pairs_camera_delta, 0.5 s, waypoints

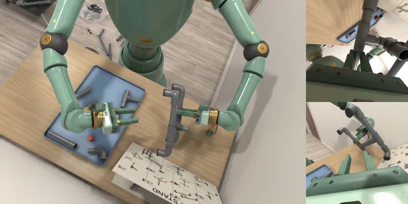R -74 52 749, 92 -5 40, 31 73 -61, 37. L 116 39 838, -94 -15 30, -33 22 -92, 20. Base. Camera 921, 12 -36 -92

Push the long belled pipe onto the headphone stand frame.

R: position x=-117 y=+43 z=-3 rotation rx=+5.0 ry=-7.3 rz=+20.3 | L: position x=+12 y=+19 z=+15 rotation rx=-24.0 ry=+15.6 rz=+17.4 grip=-20 | base forward=+0 left=+0 turn_left=+0.0
